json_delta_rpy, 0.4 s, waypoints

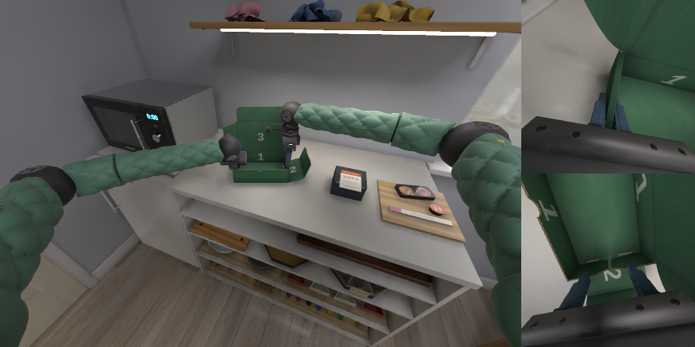R 863 -117 79, 0 0 -100, 100 0 0, 67. L 874 114 34, 60 0 -80, 1 -100 1, 10. Base. Head 0 38. Camera 147 0 561, 78 0 -62, 0 -100 0

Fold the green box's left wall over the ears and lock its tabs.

{"right": {"position": {"x": -0.7, "y": -0.4, "z": -9.2}, "rotation": {"roll": 0.0, "pitch": 0.0, "yaw": -0.1}, "grip": 0.62}, "left": {"position": {"x": 0.1, "y": 0.3, "z": -29.3}, "rotation": {"roll": 0.2, "pitch": 1.2, "yaw": 0.3}, "grip": 0.07}, "base": {"forward": -0.1, "left": 0.1, "turn_left": 0.0}, "head": {"pan": -0.1, "tilt": 0.2}}
